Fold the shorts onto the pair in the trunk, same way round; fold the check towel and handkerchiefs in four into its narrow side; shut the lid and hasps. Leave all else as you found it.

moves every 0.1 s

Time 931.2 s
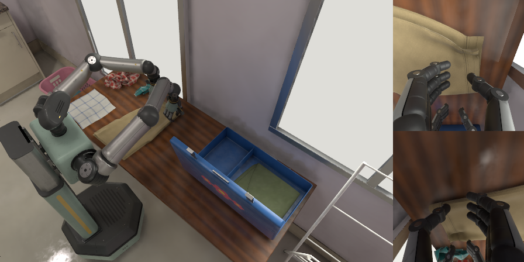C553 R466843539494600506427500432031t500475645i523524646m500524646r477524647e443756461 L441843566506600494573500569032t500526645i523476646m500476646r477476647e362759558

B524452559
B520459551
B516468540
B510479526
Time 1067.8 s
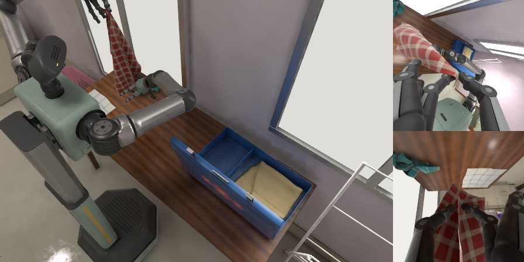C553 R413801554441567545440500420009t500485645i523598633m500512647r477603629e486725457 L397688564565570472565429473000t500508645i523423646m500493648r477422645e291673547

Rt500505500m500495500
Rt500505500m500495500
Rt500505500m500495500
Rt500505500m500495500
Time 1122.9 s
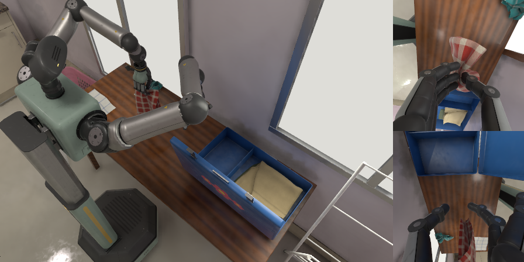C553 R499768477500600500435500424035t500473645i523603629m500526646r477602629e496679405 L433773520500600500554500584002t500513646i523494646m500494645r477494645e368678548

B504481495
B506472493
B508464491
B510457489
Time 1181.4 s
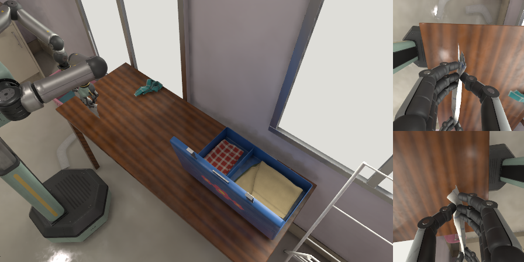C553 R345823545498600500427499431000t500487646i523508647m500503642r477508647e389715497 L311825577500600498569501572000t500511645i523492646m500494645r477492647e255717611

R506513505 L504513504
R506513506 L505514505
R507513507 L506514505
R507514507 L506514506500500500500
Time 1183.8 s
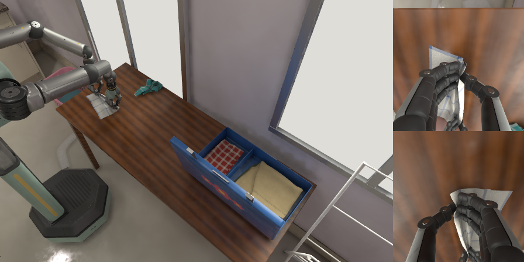C553 R369855570492600495428491431000t500487646i523508647m500503642r477508647e370739512 L332856599493599490569512572000t500511645i523492646m500494645r477492647e278738599

R503501503 L504501503
R502501502 L502501502
R502500500
hold
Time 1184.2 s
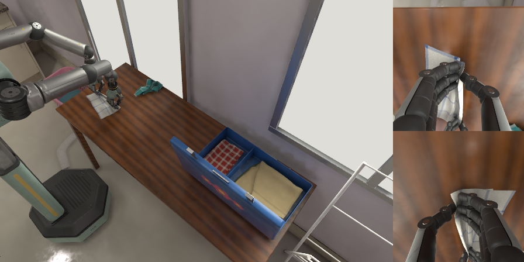C553 R370856571492600495428491431000t500487646i523508647m500503642r477508647e368741513 L333857601493599490569511572000t500511645i523492646m500494645r477492647e280739598

L500499499
R499499499499500500500
hold
hold
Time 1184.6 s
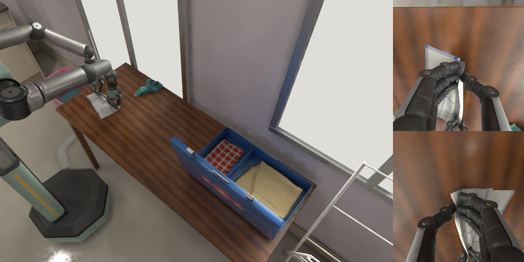C553 R370856572492600494428490431000t500487646i523508647m500503642r477508647e366741514 L333857601494599490569511572000t500511645i523492646m500494645r477492647e280739597

hold
hold
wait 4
Rt500499499i500504500m500510505r500504500 L500499499t500503500i500495500m500493502r500495500
R500499498t500495499i500508500m500516506r500508500 L501499500t500508500i500492500m500488502r500492500
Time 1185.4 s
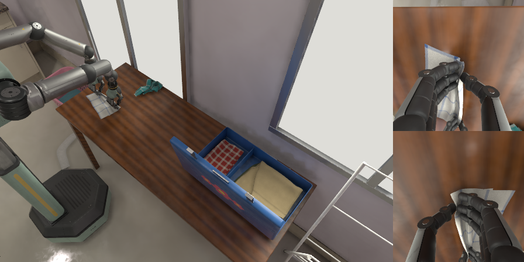C553 R370856572492600494428490432002t500487646i523509647m500507644r477509647e366741514 L334857601494599490569511572002t500512645i523490646m500492645r477490647e280739597

R501499499t500490498i500511500m500521505r500511500 L501499501t500513500i500489500m500482502r500489500
Rt500488499i500512500m500515501r500512500 L502499501t500512500i500488501r500488500
Rt500489500i500511500m500510499r500512500 L502499501t500512500i500488500m500489500r500488500
R500499499i500508500m500504499r500508500 L501499501t500509500i500490500m500493500r500490500
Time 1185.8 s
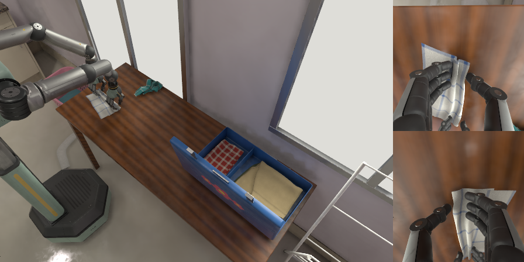C553 R371856572492600494428490432031t500476645i523522647m500525647r477522647e366741514 L335857602493599490569511572032t500525645i523477647m500475647r477477647e281739597

L501499502
R500499499 L501499502
L501499501
R500499499 L502499500
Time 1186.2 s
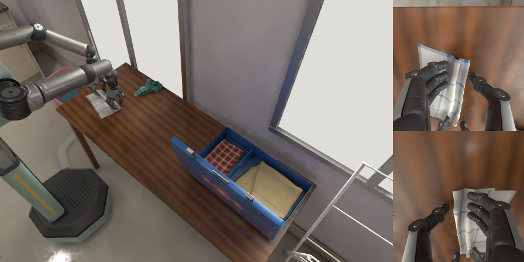C553 R371856572492600494428490432034t500474645i523525647m500525647r477525647e365741514 L335857603493599490569511572039t500529645i523472647m500472647r477472647e282739596

R500498499 L502499501
R500498499 L501498501
R500499499 L501498501
R500499499 L502499501
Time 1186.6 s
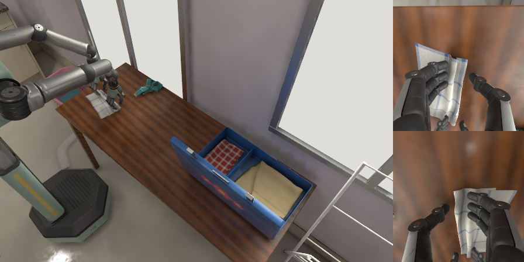C553 R371856573492600494428490432034t500473645i523525647m500525647r477525647e365742515 L337857604494599490569511572039t500530645i523472647m500472647r477472647e283739595

R500499499 L501499501
R501499499 L501499501
R500499498
hold
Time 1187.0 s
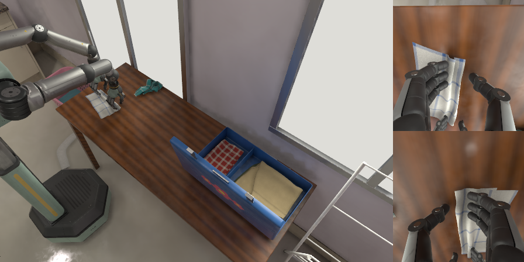C553 R371856573492600494428490432034t500473645i523525647m500525647r477525647e364742515 L337857605494599490569511572039t500530645i523472647m500472647r477472647e284740594

hold
hold
hold
R500495498 L499495499
R500491498 L499490499
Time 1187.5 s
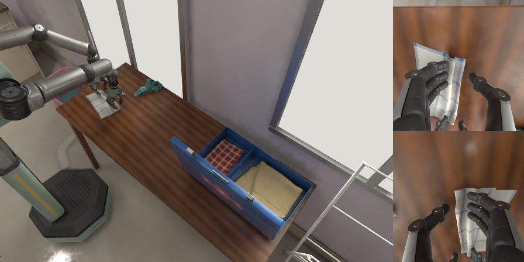C553 R372855573492600494428490432034t500473645i523525647m500525647r477525647e365741515 L337856605494599491569511572039t500530645i523472647m500472647r477472647e284739595

R499487498 L499485499
R499484498 L499482498
R500482498 L500480499500501500500e502486503
R499481498 L499480499500502500500
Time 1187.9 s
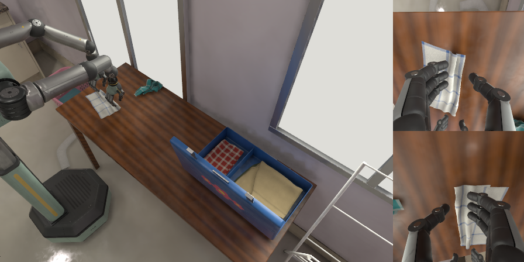C553 R371848573492600494428491432034t500473645i523525647m500525647r477525647e369736514 L337848605494599491569511571039t500530645i523472647m500472647r477472647e282734597

R498481496501500499500 L497478499501505499500
R497482494 L494479499502509499500
R492484489501500498500 L491479500502511498500
R488485485502500498500 L488480500502511498500
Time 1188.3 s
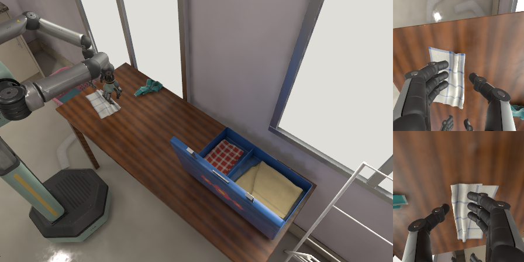C553 R369841570495600496428494431034t500473645i523525647m500525647r477525647e375730510 L334839605495600494579508561039t500530645i523472647m500472647r477472647e277726602

R485485481502500498500 L484482501502510498500
R483487478502500498500 L481485501502510498500
R482490476501500498500 L480489502502510498500
R483494477501500498500 L482492502502508498500
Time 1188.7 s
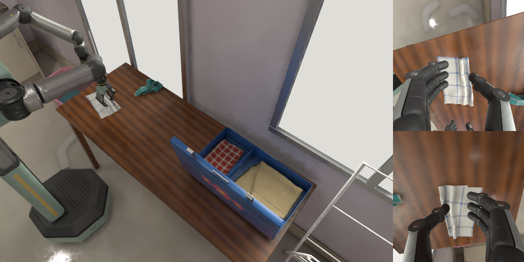C553 R362836561498600499427498431034t500473645i523525647m500525647r477525647e383725503 L327834606498600498587503549039t500530645i523472647m500472647r477472647e268719607

R484496480 L483495501501507499500
R487497483501500499500 L486496501501506499500
R490498486 L489498500501504499500
R493499489 L492498500501503499500
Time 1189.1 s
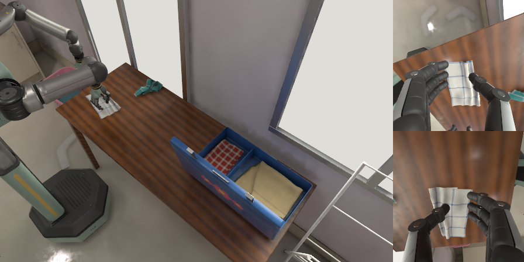C553 R357835555500600500427500431034t500473645i523525647m500525647r477525647e386724499 L321833607499600499590501543039t500530645i523472647m500472647r477472647e262717609

R496499494 L495499499
hold
hold
L500499499
Rt500499500r500501500
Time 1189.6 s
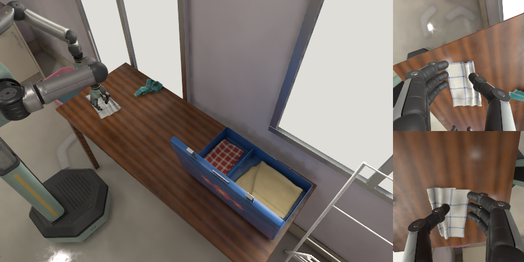C553 R356835554500600500427500431034t500473645i523525647m500525647r477525647e387724499 L320833607500600500591501541039t500530645i523472647m500472647r477472647e260717610

R499499498t500492502i500511502m500507502r500511502
Rt500477505i500533503m500523504r500537502
Rt500461503i500559494m500538502r500554495
Rt500461499i500563483m500541498r500558486
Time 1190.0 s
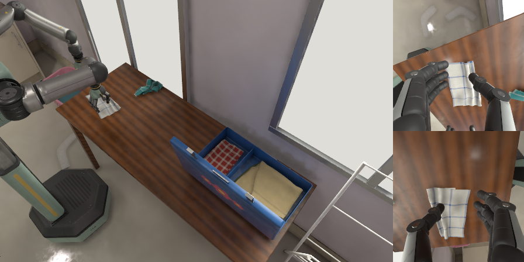C553 R356835553500600500427500431072t500456650i523555650m500545651r477556650e387724499 L320833607500600500591501541039t500530645i523472647m500472647r477472647e260716610

Rt500468495i500546480r500544481
Rt500482495
Rt500490497i500510492m500505498r500513490
Rr500506495
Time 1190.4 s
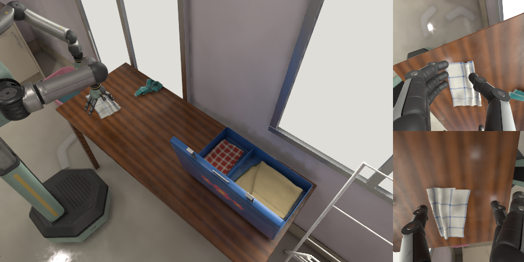C553 R356835553500600500427500431126t500427646i523599632m500573647r477598633e387724499 L320833607500600500591501541039t500530645i523472647m500472647r477472647e260716610

Rt500500499m500499499r500504497
R500500499t500505500m500495500
R499502499t500508500m500492500
R498503498t500510500m500490500
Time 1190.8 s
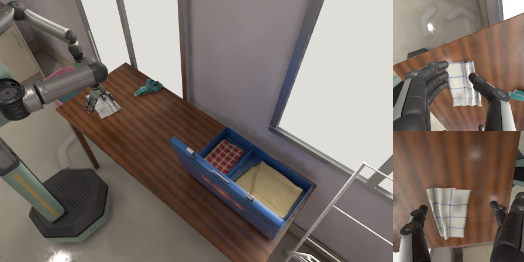C553 R356836554500600500427500431121t500430645i523603629m500568647r477603629e387725499 L320833607500600500591501541039t500530645i523472647m500472647r477472647e260716610

R498503498500501500500t500510500m500490500
R498504499t500509500m500490500
R498505499500501500500t500507499m500489499
R498506498t500506499m500489500
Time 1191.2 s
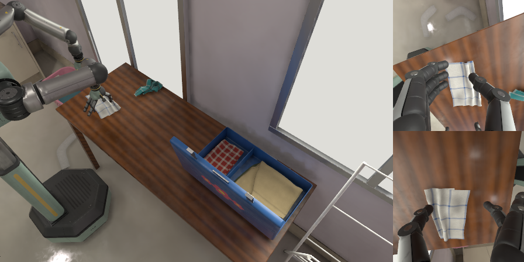C553 R355838553500600500426500432098t500440646i523603629m500556647r477603629e386726499 L320833607500600500591501541039t500530645i523472647m500472647r477472647e260716610

R498507498500502500500t500506499m500489500
R498507499t500507499m500489500
R497508499500502500500t500508500m500488500
R497508498t500508500m500488500
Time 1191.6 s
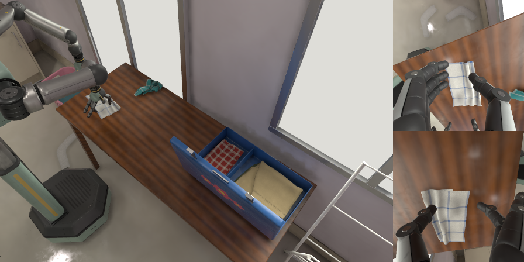C553 R354842553500600499425499434078t500447645i523603629m500543647r477603629e385729500 L320833607500600500591501541039t500530645i523472647m500472647r477472647e260716610

R497507498t500509500m500488500
R497507498500501500500t500509500m500488500
R497507498500502500500t500509500m500488500
R497507498t500509500m500488500
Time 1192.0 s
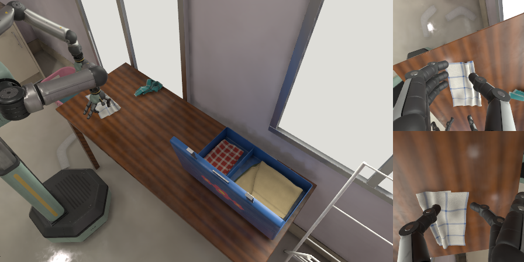C553 R353845553499600499423499436055t500456645i523603629m500529647r477603629e384732501 L320833607500600500591501541039t500530645i523472647m500472647r477472647e260716610

R497507499500501500500t500509500m500495500
R498507499500502500500t500511500m500495500
R498507498t500512500m500497500
R497507498500501500500t500512500
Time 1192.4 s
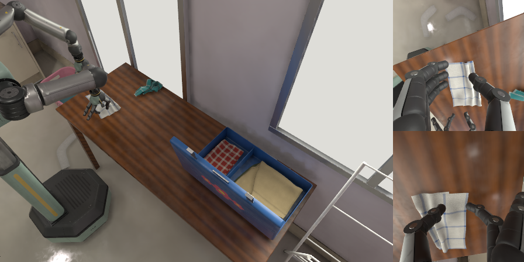C553 R352849553499600499422499437037t500467645i523603629m500521647r477603629e383734501 L320833607500600500591501541039t500530645i523472647m500472647r477472647e260716610

R498506498m500499500
R499504499501501500500t500503499i500499501m500493498r500498501
R498503499t500501500i500499500m500499500r500499500
R498503498500501500500t500504500m500501500
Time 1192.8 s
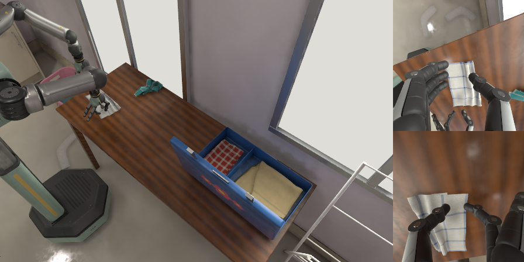C553 R351851553499600500421499438025t500474645i523602630m500517646r477601630e382736501 L320833607500600500591501541039t500530645i523472647m500472647r477472647e260716610

R499502498t500504499m500497499r500501500
Rt500509497i500499500m500488495r500499501
Rt500502500i500504496m500501500r500501500
Rm500505502
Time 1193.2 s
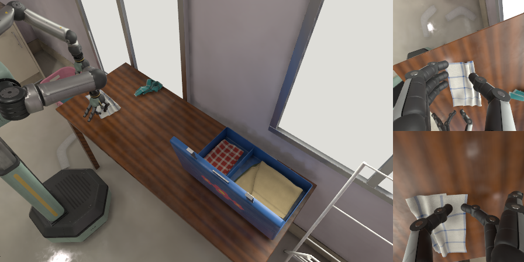C553 R351852552499600499421499439014t500480643i523596635m500512644r477601631e382737501 L320833607500600500591501541039t500530645i523472647m500472647r477472647e260716610

Rr500503497
R500500499r500502498
R500504499
R500509498r500502498
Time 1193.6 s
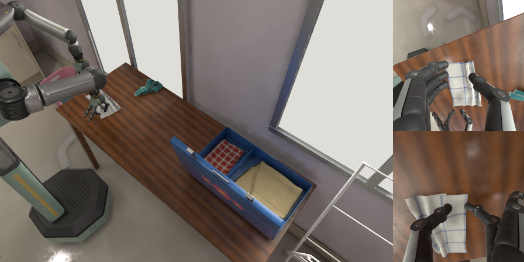C553 R351853553499600499421499439024t500478645i523598633m500519647r477601631e382737501 L320833607500600500591501541039t500530645i523472647m500472647r477472647e260716610

R500511498
R500510499
hold
R500501499
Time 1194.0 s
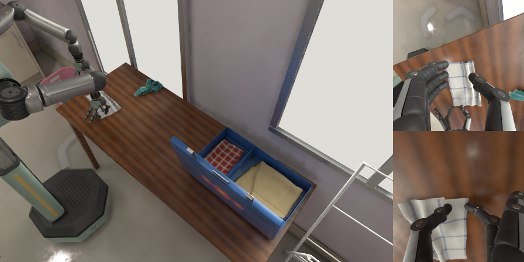C553 R351857552499600499421499439024t500478645i523598633m500520647r477601631e381740502 L320833607500600500591501541039t500530645i523472647m500472647r477472647e260716610

hold
R500499499500501500500
hold
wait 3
R500500498
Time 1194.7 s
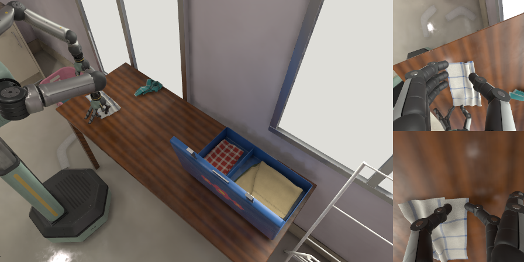C553 R351857552499600499420499439024t500478645i523598633m500520647r477601631e381740502 L320833607500600500591501541039t500530645i523472647m500472647r477472647e260716610

R500501498
R500501499
R500501499
R499502499
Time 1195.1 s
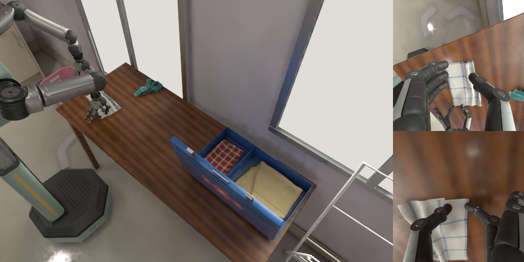C553 R351858552499600499421499439024t500478645i523598633m500520647r477601631e381741501 L320833607500600500591501541039t500530645i523472647m500472647r477472647e260716610

R499502499
R500501499
R500501498
R500502498
hold
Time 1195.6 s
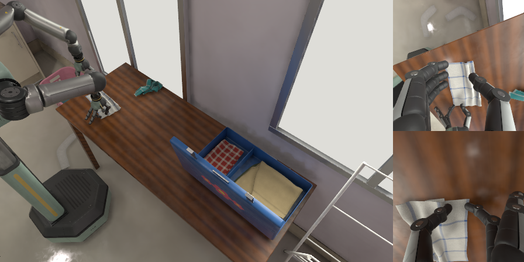C553 R351859552499600499421499439023t500478644i523598633m500520647r477601631e380741502 L320833607500600500591501541039t500530645i523472647m500472647r477472647e260716610

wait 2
Rt500502501m500496500r500502498
Rt500504501m500495500
Rm500495500
Rt500505500m500495500
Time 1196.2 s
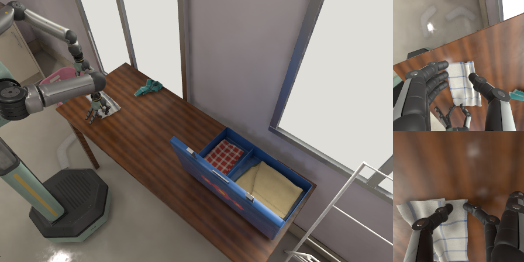C553 R352859553500600500420499439019t500480645i523598633m500516647r477600631e380741502 L320833607500600500591501541039t500530645i523472647m500472647r477472647e260717610

Rt500505500m500495500
Rt500505500m500495500
Rt500505500m500494500
R499501498t500505500m500495500
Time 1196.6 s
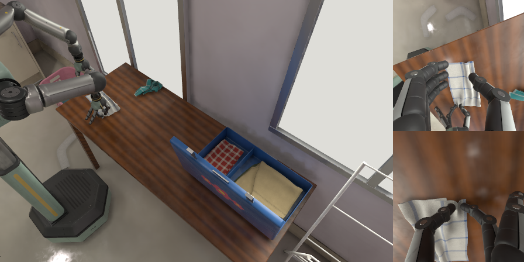C553 R352859553500600500420499439007t500486645i523598633m500510647r477600632e380741502 L320833607500600500591501541039t500530645i523472647m500472647r477472647e260717610

Rt500505500m500494500
Rt500504500m500494500
R499502498t500504500m500495500
Rt500501500m500494499
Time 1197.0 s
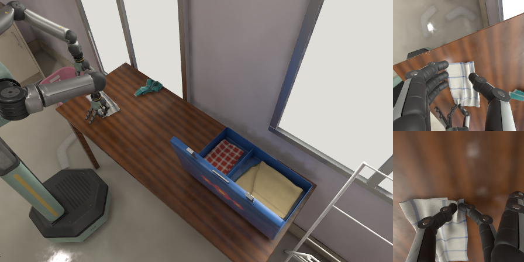C553 R351858552499600499421499439000t500489645i523598633m500506647r477600632e380741502 L320833607500600500591501541039t500530645i523472647m500472647r477472647e260716610

R500502498t500505498i500504496m500491496r500502498
R500502498t500511495i500501499m500484492r500499501
Rt500515493i500498502m500478488r500496504
R500501498i500495503r500493505
Ri500495504r500493505
Ri500495503r500493505
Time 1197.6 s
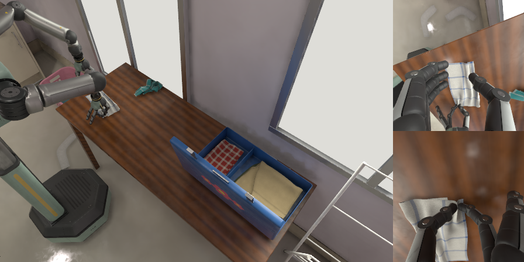C553 R351858552499600499421499439000t500489645i523593637m500506647r477593637e380741502 L320833607500600500591501541039t500530645i523472647m500472647r477472647e260717610

Ri500493504r500493504
R500502498i500497502r500493504
Ri500501500r500494503
Rr500493503
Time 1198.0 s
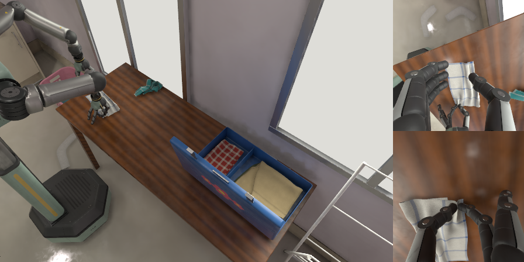C553 R351858552499600499421499439000t500489645i523585643m500506647r477586641e380741502 L320833607500600500591501541039t500530645i523472647m500472647r477472647e260716610

R500501498r500494503
Ri500500499r500494503
R500502498i500498501
Ri500496502
